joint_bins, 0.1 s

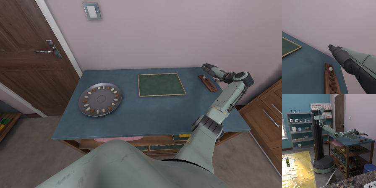R joints -8 54 58 43 -74 -39, 832 274 862, 9 35 -93, 59 73 33, 35, tips 69 124 89, 34 171 116, 5 184 122, -23 173 117. Torso joints 436. Base. Camera 75 63 1412, 37 53 -76, 82 -58 0

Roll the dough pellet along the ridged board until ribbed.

131 127 122 143 125 114 78 128 128 128 128 128 128 128 128 128 128 128 128 128 128 128 128
